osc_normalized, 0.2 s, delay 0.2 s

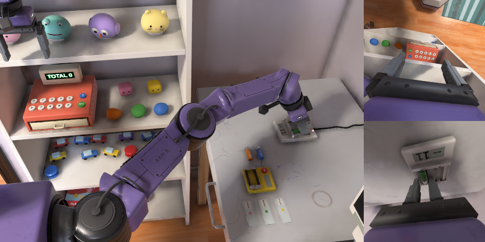R 460 -823 802, -1 -47 -88, 100 -1 0, 24. L 556 -31 1078, 0 0 -100, 0 100 0, 94. Camera -250 -364 1586, 70 -7 -71, -11 -99 -1

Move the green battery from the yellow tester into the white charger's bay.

[0.000, 0.000, 0.000, 0.000, 0.000, 0.000, 0.49, 0.000, 0.000, 0.000, 0.000, 0.000, 0.000, -1.00]
